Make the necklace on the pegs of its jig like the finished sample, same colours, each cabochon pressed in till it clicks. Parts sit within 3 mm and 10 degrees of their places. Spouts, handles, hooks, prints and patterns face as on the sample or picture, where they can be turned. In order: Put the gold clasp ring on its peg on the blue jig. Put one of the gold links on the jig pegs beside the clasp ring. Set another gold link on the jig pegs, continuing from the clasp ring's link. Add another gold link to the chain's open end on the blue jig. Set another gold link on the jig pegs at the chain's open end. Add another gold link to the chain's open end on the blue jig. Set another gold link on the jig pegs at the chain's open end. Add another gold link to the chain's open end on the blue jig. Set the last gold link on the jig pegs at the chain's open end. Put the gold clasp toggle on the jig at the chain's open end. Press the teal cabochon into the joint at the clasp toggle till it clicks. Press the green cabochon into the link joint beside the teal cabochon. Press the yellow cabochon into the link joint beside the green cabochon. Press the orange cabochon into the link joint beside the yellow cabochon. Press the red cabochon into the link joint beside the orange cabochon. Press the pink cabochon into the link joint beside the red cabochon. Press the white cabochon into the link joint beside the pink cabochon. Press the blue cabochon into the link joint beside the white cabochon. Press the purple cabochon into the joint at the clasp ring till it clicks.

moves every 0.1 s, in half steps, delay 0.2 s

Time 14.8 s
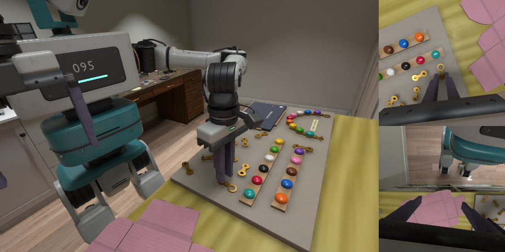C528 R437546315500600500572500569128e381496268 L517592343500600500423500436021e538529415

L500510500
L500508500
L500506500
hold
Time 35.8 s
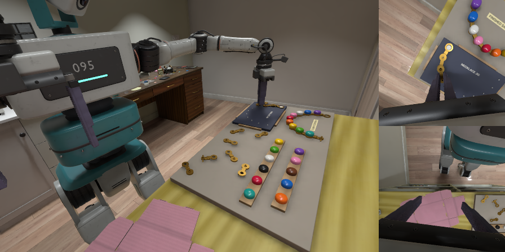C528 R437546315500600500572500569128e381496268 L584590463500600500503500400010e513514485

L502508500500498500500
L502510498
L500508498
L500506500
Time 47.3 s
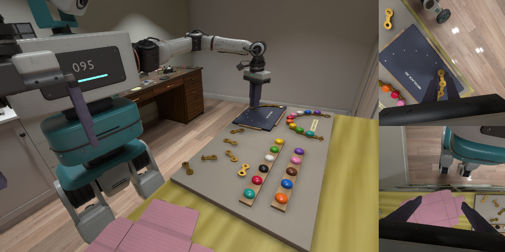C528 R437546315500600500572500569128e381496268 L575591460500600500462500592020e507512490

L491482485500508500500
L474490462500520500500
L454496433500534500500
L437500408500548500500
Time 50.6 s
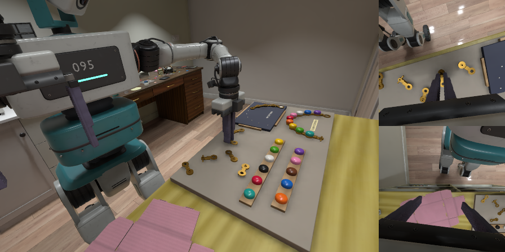C528 R437546315500600500572500569128e381496268 L530596394500600500572500569010e527521469

L500466502
L502460506500498500500
L509466515500488500500
L520476531502478500500
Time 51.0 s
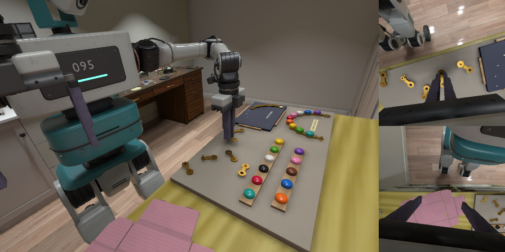C528 R437546315500600500572500569128e381496268 L530590394500600500572500569010e526519470

L535488554500460500500
L548496577500444500500
L559500594500432500500
L564502604500426500500e443484555
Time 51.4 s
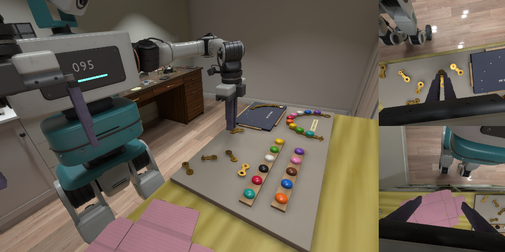C528 R437546315500600500572500569128e381496268 L536585404500600500554500584010e519516479

L566502608500422500500
L568500608502422500500
L566500608502422500500
L566500604502424498500
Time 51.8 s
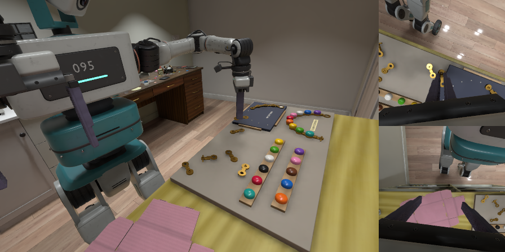C528 R437546315500600500572500569128e381496268 L550585427500600499499501600010e507512489

L559502594502432498500e481500513
L550506579502444498500
L535512554502460498500
L520518533500476500500
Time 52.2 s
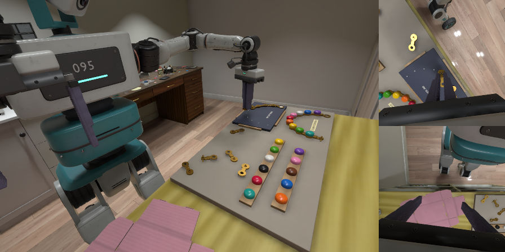C528 R437546315500600500572500569128e381496268 L564586449500600500447500585010e503511492

L509516515500488500500
L504512504
L502508500
L500504498
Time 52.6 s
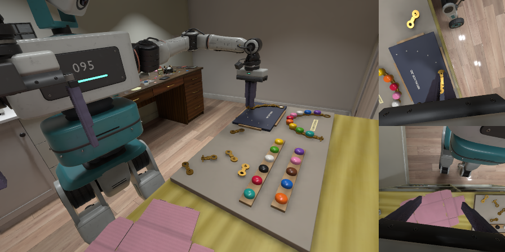C528 R437546315500600500572500569128e381496268 L568589455500600500433500574010e503511492

hold
hold
L500500500
hold
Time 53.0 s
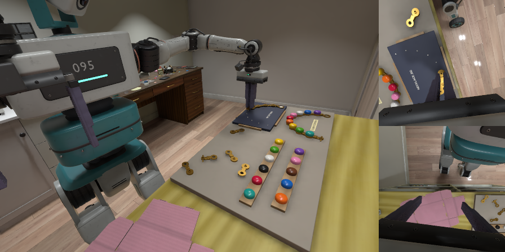C528 R437546315500600500572500569128e381496268 L568590455500600500433500575010e503511492

hold
L498504500
L498508500500498500500
L500510500
L500508500
L500506500
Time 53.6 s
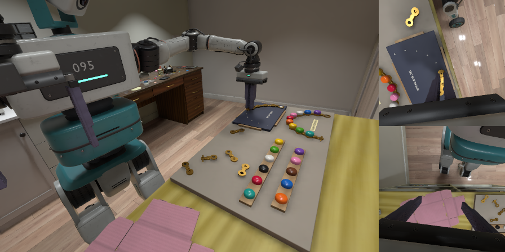C528 R437546315500600500572500569128e381496268 L568591455500600500433500574010e504511492

L500506500
L500506500
hold
hold
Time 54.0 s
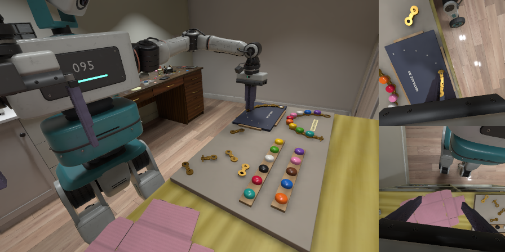C528 R437546315500600500572500569128e381496268 L568593455500600500433500574010e504511492

L500500500500500500510
hold
hold
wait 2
L500492500
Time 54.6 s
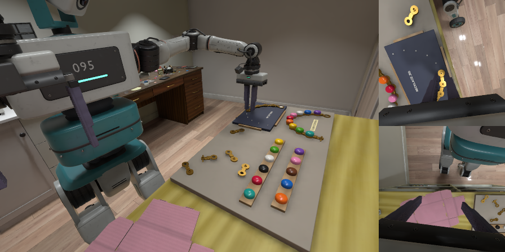C528 R437546315500600500572500569128e381496268 L568593455500600500433500574020e504511492

L500482500
L500472500
L498468498
L493476490500504500500
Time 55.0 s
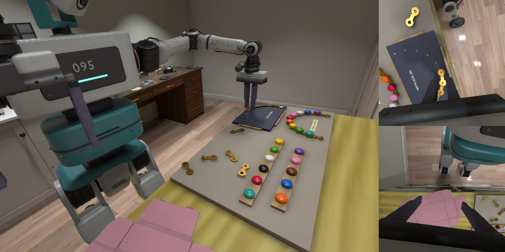C528 R437546315500600500572500569128e381496268 L568589455500600500433500574020e503511492

L483486475500512500500
L465494444500526500500
L447498413500540500500e510510495
L432500388500548500500
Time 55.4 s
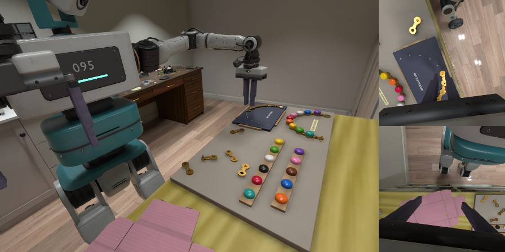C528 R437546315500600500572500569128e381496268 L564585448500600500441500581020e503510492

L425500377500554500500
L423504381500552502500
L432506394500546502500
L452510423498534502500
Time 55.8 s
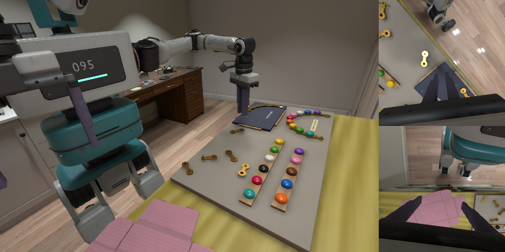C528 R437546315500600500572500569128e381496268 L548586423501600500476500597020e510513487

L471514454498522502500
L487512479
L496508494
L500504500
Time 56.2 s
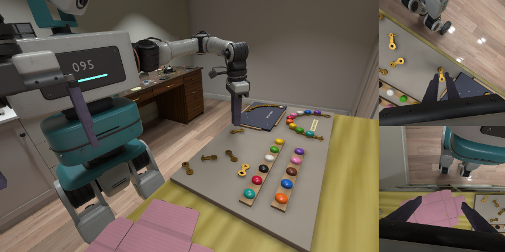C528 R437546315500600500572500569128e381496268 L540588411500600500494500600020e516515482

L500502500500500500500
hold
hold
hold
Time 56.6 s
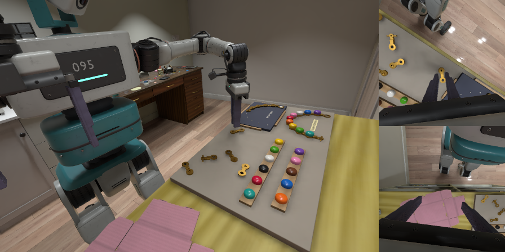C528 R437546315500600500572500569128e381496268 L540589411500600500494500600020e516515482

L500510500
L500522500
L500528500500502500500
L502526500
L502520500
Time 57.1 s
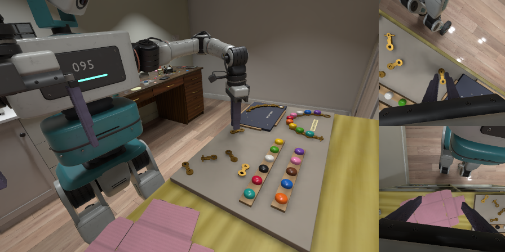C528 R437546315500600500572500569128e381496268 L540593411500600500495500600020e517515482

L500512500500500500480
hold
L500502500
hold
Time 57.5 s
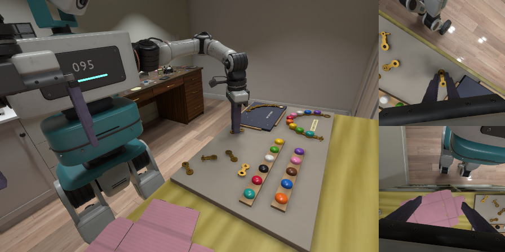C528 R437546315500600500572500569128e381496268 L540596411500600500495500600012e517515481

L500498500
L500490500
L500478500
L502466502500498500500
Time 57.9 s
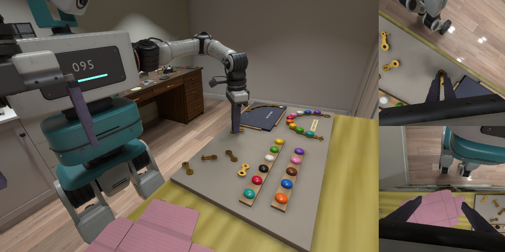C528 R437546315500600500572500569128e381496268 L540595411500600500495500600010e517515481

L504460504500496500500
L509466517500488500500
L518476531500476500500
L535488554500456500500e470496528
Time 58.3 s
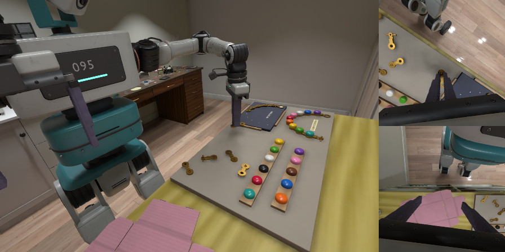C528 R437546315500600500572500569128e381496268 L541587413500600500491500600010e515514483

L546496577500438502500
L557500591500426500500
L560500600502422498500
L557502593502426498500
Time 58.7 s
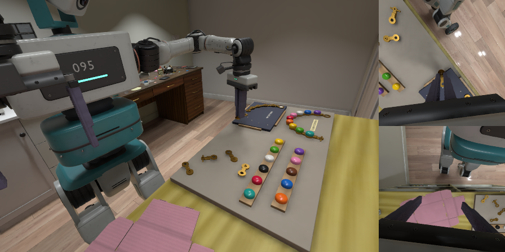C528 R437546315500600500572500569128e381496268 L551585428500600500449500586010e507512489

L550506579500436500500
L535512556500456500500
L520518533502474498500
L509518515502486498500
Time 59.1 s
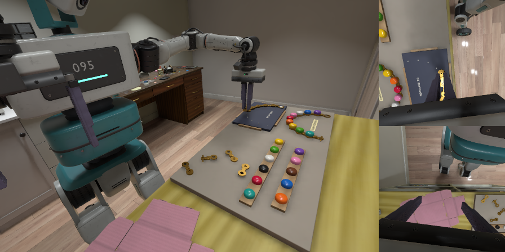C528 R437546315500600500572500569128e381496268 L562587445499600499415500553010e503510492

L504514504
hold
L500504500
L500502498
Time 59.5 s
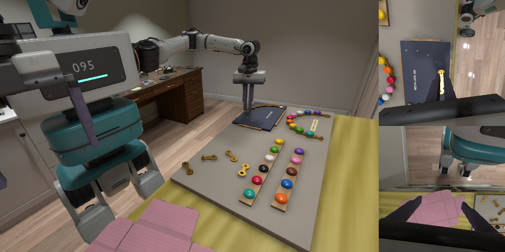C528 R437546315500600500572500569128e381496268 L563590448500600500412500547010e503510492

hold
hold
hold
L500504500
L498508498500498500500
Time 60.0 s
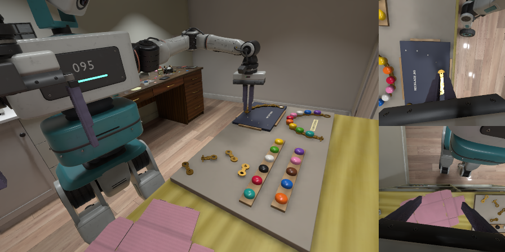C528 R437546315500600500572500569128e381496268 L563590447500600500412500547010e503510492

L498508500
L500506500e502510500
L500506500e498508502
L500508500
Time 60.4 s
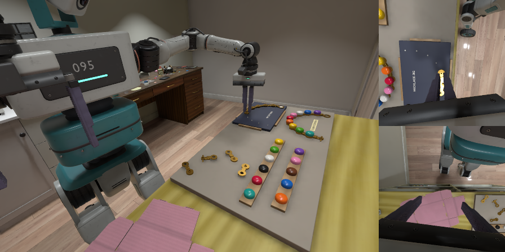C528 R437546315500600500572500569128e381496268 L563592447500600500412500547010e503511492

hold
L500502500
hold
hold
L500502500500500500510
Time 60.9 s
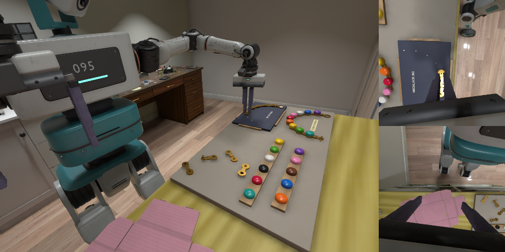C528 R437546315500600500572500569128e381496268 L563593447500600500412500547010e504511492

hold
hold
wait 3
L500496500
L500486500
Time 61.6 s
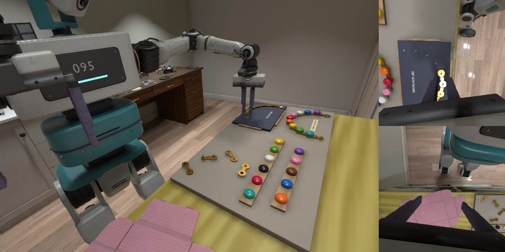C528 R437546315500600500572500569128e381496268 L563593447500600500412500547020e504511492

L500476500
L500470500
L496472496
L489480485500496500500
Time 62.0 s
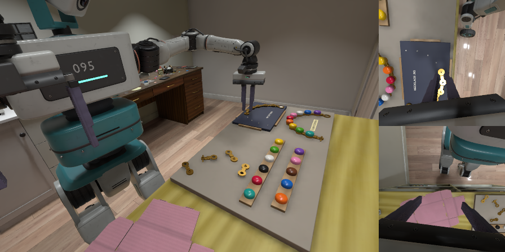C528 R437546315500600500572500569128e381496268 L563588447500600500412500547020e503511492

L472490464500490500500
L450498437500482500500
L429500412500474502500
L416500397500470502500
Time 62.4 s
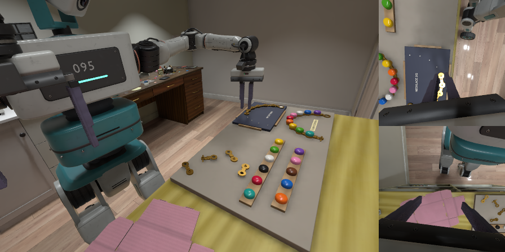C528 R437546315500600500572500569128e381496268 L556585439501600500408500540020e503510492

L412500391500468500500
L410500389498468500500
L408500388498466502500
L408500388498466502500
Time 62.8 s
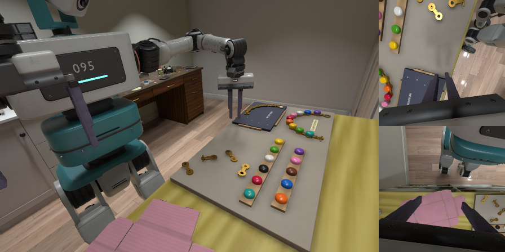C528 R437546315500600500572500569128e381496268 L537585416501600500402501517020e511513486

L410502387498468502500e584538403
L410502389500468502500e583532381
L410500389500466502500e574530362
L410498389498466500500
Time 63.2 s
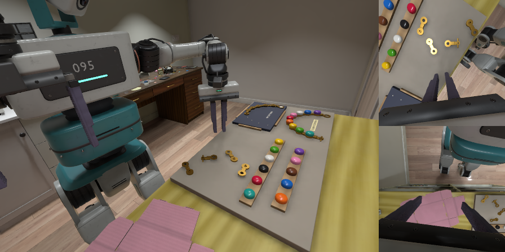C528 R437546315500600500572500569128e381496268 L517586391500600500400500493020e529520465

L410502393498468500500
L418504399498470502500
L433508418498476502500
L455512445498484502500
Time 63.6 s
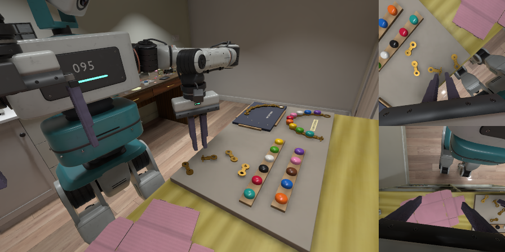C528 R437546315500600500572500569128e381496268 L498586367501600500405501469020e539527430

L476512471498490502500
L491510489
L498506498
hold
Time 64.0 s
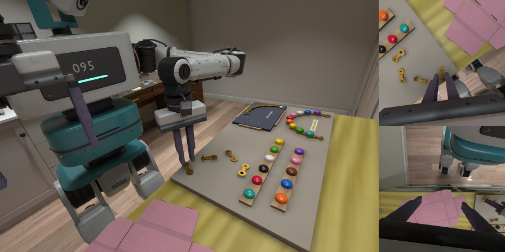C528 R437546315500600500572500569128e381496268 L492588359500600500408500461020e538530418

hold
hold
L502512500
L502522500500502500500
L500526500
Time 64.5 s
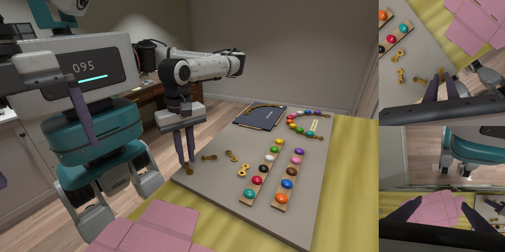C528 R437546315500600500572500569128e381496268 L492589359500600499408500461020e538530419

L500526498
L500520500
L500514500500500500480
hold
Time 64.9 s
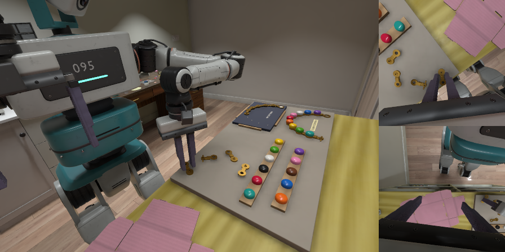C528 R437546315500600500572500569128e381496268 L492594359500600500407500462020e537533419

hold
hold
hold
hold
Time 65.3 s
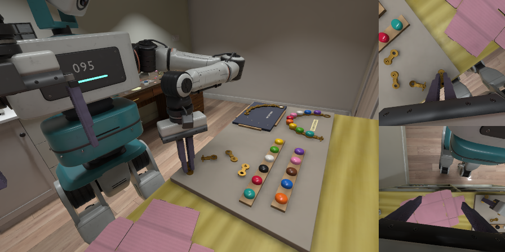C528 R437546315500600500572500569128e381496268 L492596359500600500407500462010e537533419

L500498500
L500490500
L500478500
L502466502
L504460506
L513464515500504500500
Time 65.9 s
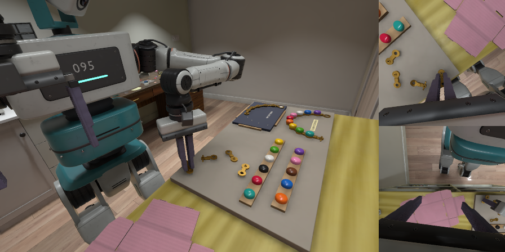C528 R437546315500600500572500569128e381496268 L492592359500600500407500462010e538531419

L524476529502506500500
L545488551502510500500
L562498572500514500500
L575500588500516500500e484474641
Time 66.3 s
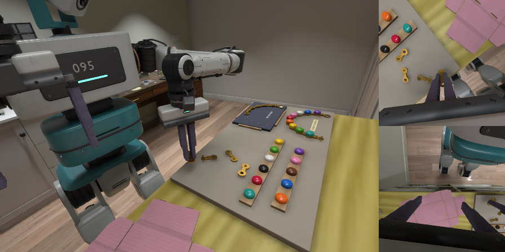C528 R437546315500600500572500569128e381496268 L496585364500600500406500465010e539528429

L585500597502518500500e467468646
L586500601502520498500
L588502601500520498500
L588500601500520498500
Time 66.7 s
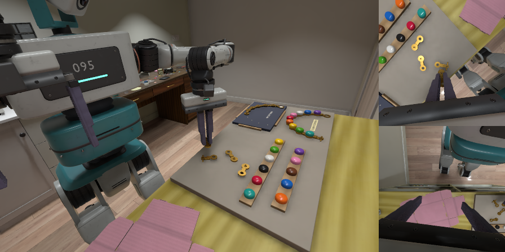C528 R437546315500600500572500569128e381496268 L513585384499600500403499478010e531522461

L588500601502520500500
L588500601502520500500
L590500601502520498500e442482559
L588500601500520498500
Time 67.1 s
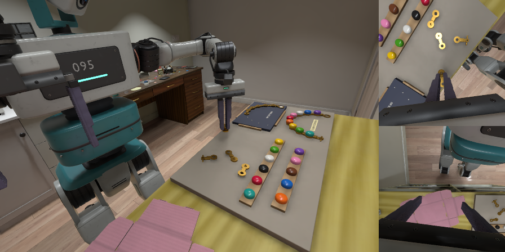C528 R437546315500600500572500569128e381496268 L533586406499600500400499493010e516514482

L584500599500520498500
L575502588502518498500
L564506572502516498500
L547512551502512498500
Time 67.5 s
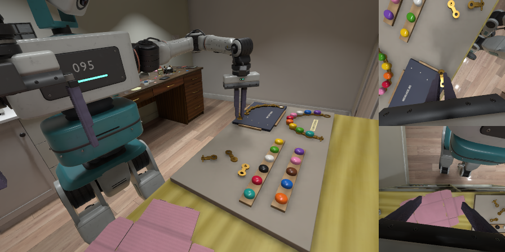C528 R437546315500600500572500569128e381496268 L552586429500600499400500507010e507512490

L528516532502508498500
L513516515
L504514504
L500510498
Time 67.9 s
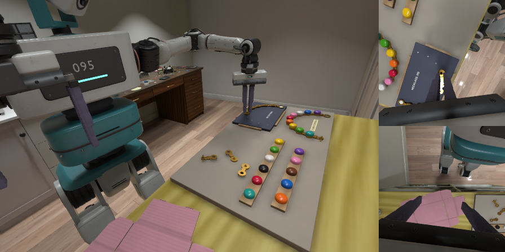C528 R437546315500600500572500569128e381496268 L561588439500600500401500515010e506511490

L500504498
hold
hold
hold
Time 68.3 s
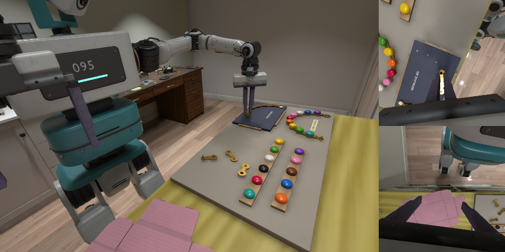C528 R437546315500600500572500569128e381496268 L561590439500600500401500515010e506511490

L498504500500498500500
L498508498500494500500
L500510500
L500508500
L500506500
L500506500
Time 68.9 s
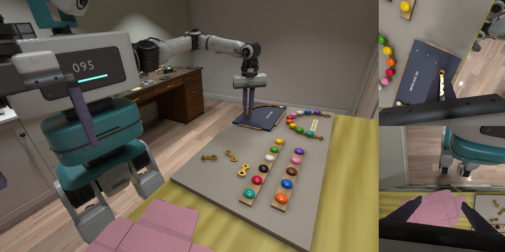C528 R437546315500600500572500569128e381496268 L561592439500600500401500512010e507511490

L500506500
hold
hold
L500500500500500500510
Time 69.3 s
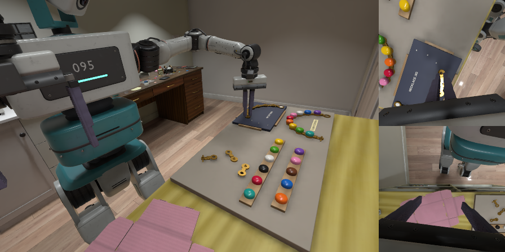C528 R437546315500600500572500569128e381496268 L561593439500600500401500512010e507511490

hold
hold
hold
hold
L500492500
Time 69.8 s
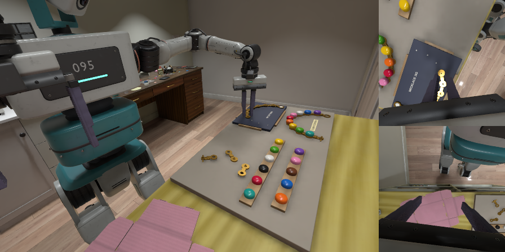C528 R437546315500600500572500569128e381496268 L561593439500600500401500512020e507511490

L500482500
L500472500
L498468498
L495476490500498502500
